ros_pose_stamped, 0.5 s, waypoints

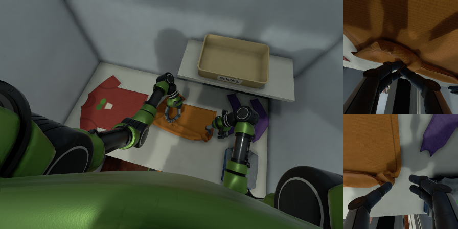R 362 -178 85, -14 1 -99, -7 -100 0, 34, tips 0 -26 145, 12 25 147, -12 25 146. L 413 75 47, -67 5 -74, 3 -100 -9, 0, tips 0 6 145, 12 -7 147, -12 -6 146. Base. Camera 91 11 891, 39 7 -92, 19 -98 0
right_pose: {position: {x: 0.3621, y: -0.1784, z: 0.0850}, orientation: {x: -0.997, y: 0.037, z: 0.070, w: 0.002}}
right_gripper: {position: 0.0344}
right_thumb: {thumb_x: 0.0000, thumb_y: -0.0264, thumb_z: 0.1453}
right_index: {index_x: 0.0115, index_y: 0.0249, index_z: 0.1465}
right_middle: {middle_x: -0.0115, middle_y: 0.0254, middle_z: 0.1464}
left_pose: {position: {x: 0.4134, y: 0.0754, z: 0.0469}, orientation: {x: -0.933, y: -0.032, z: 0.356, w: 0.037}}
left_gripper: {position: 0.0000}
left_thumb: {thumb_x: 0.0000, thumb_y: 0.0065, thumb_z: 0.1449}
left_index: {index_x: 0.0115, index_y: -0.0069, index_z: 0.1468}
left_middle: {middle_x: -0.0115, middle_y: -0.0058, middle_z: 0.1459}
base: {forward: 0.0000, left: 0.0000, turn_left: 0.000}

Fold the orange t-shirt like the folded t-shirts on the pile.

right_pose: {position: {x: 0.3620, y: -0.1784, z: 0.0847}, orientation: {x: -0.997, y: 0.036, z: 0.070, w: 0.002}}
right_gripper: {position: 0.0345}
right_thumb: {thumb_x: 0.0000, thumb_y: -0.0271, thumb_z: 0.1454}
right_index: {index_x: 0.0115, index_y: 0.0256, index_z: 0.1461}
right_middle: {middle_x: -0.0115, middle_y: 0.0256, middle_z: 0.1466}
left_pose: {position: {x: 0.4038, y: 0.0765, z: 0.0750}, orientation: {x: -0.948, y: -0.056, z: 0.309, w: 0.042}}
left_gripper: {position: 0.0005}
left_thumb: {thumb_x: 0.0000, thumb_y: -0.0218, thumb_z: 0.1269}
left_index: {index_x: 0.0115, index_y: 0.0170, index_z: 0.1341}
left_middle: {middle_x: -0.0115, middle_y: 0.0158, middle_z: 0.1340}
